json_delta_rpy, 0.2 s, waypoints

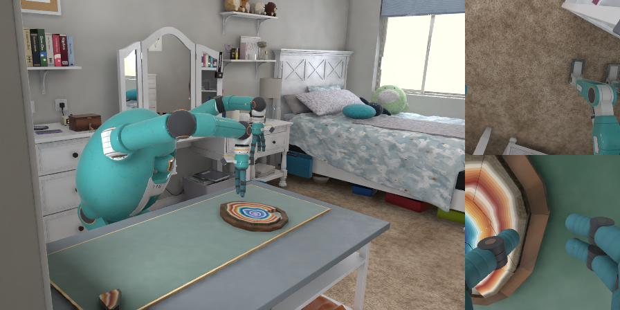R 519 -44 64, 7 -12 -99, -44 89 -13, 39, tips 0 -28 146, 12 27 147, -12 28 147. L 428 406 110, 0 0 -100, 0 -100 0, 126, tips 0 75 145, 12 -74 147, -12 -74 147. Base. Camera 1015 -1393 575, -36 90 -25, 93 38 2

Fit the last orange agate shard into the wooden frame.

{"right": {"position": {"x": 0.2, "y": 0.0, "z": -0.4}, "rotation": {"roll": 0.1, "pitch": 0.0, "yaw": 0.0}, "thumb": {"thumb_x": 0.0, "thumb_y": -0.4, "thumb_z": -0.8}, "index": {"index_x": 0.0, "index_y": 0.1, "index_z": -0.1}, "middle": {"middle_x": 0.0, "middle_y": 0.4, "middle_z": -0.1}}, "left": {"position": {"x": 0.2, "y": 0.0, "z": -0.1}, "rotation": {"roll": 0.1, "pitch": 0.1, "yaw": 0.0}}, "base": {"forward": -5.9, "left": -26.0, "turn_left": 3.3}}
